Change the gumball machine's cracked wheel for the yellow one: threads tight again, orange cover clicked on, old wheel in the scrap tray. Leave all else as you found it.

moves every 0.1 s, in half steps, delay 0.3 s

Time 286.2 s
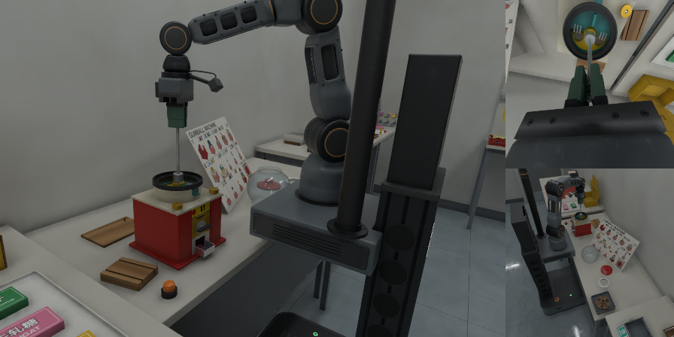C517 R453535454500600500476500403008e534465469

R500498500503614500500
R500498500503616500500
R500498500503614500500
R500498500503616500500
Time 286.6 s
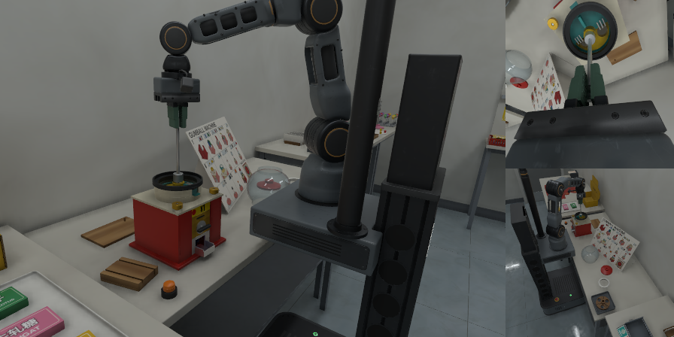C517 R453535454500600500412499453008e534465469

R500498500500616500500
R500498500500614500500
R500498500500614500500
R500498500500606500500
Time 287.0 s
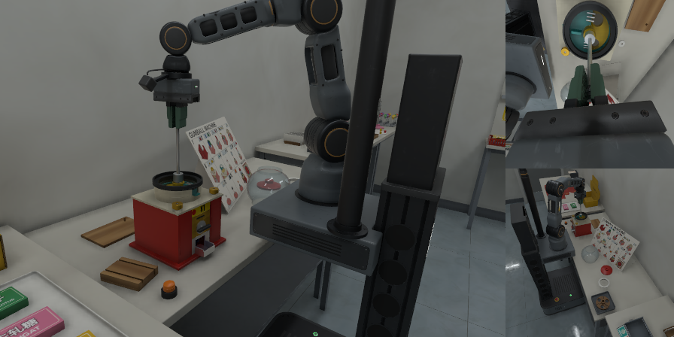C517 R453535454500600500406500534008e534465469

R500498500500568500500
R500498500500528500500
hold
hold
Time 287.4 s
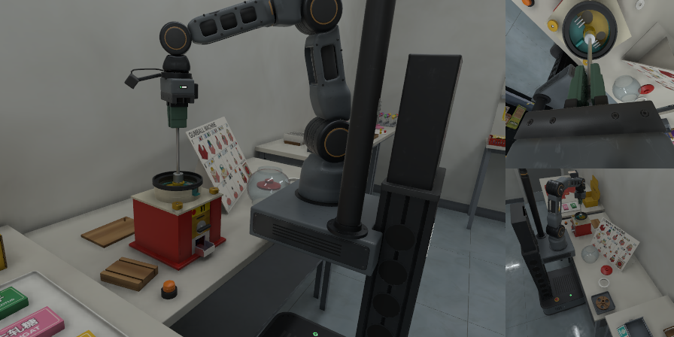C517 R453535454500600500457500590008e534465469

hold
hold
hold
R500496500
hold
hold
R500496500500500500510
R500496500500500500509
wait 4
R500504500
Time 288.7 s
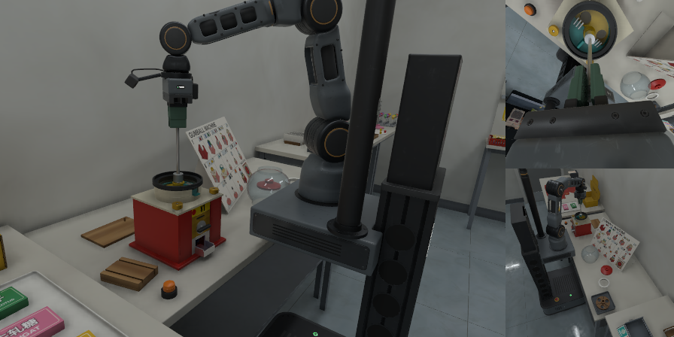C517 R453535454500600500462500592008e534465469

R501506498
R500506500501476498500
R500502500500434500500
R500500500500404500500
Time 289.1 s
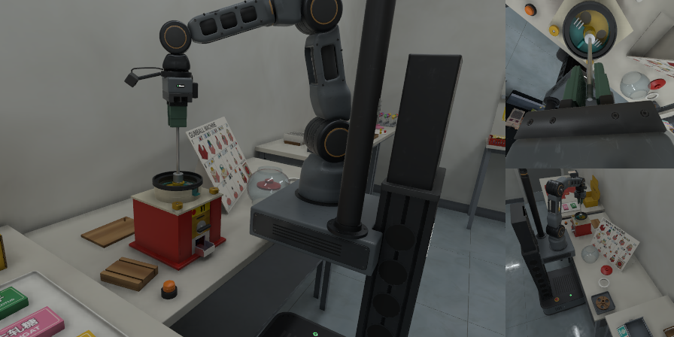C517 R453535454500600500462500592017e534465469

R502500501500394500500
R500500500498392499500
R500500500498392499500
R500500500500392500500
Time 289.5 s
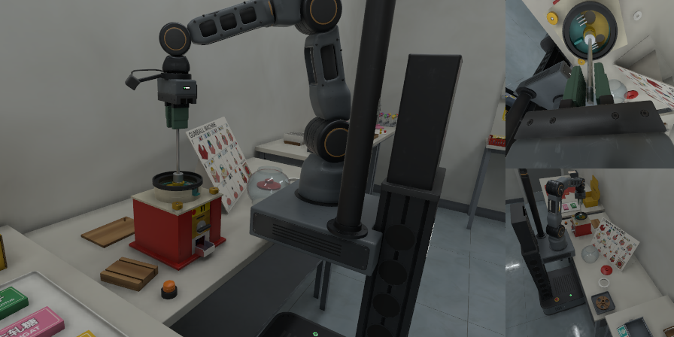C517 R453536454500600500429500570017e533465469

R500500500500394500500
R500500500498394499500
R500500500498394499500
R500498500500392500500
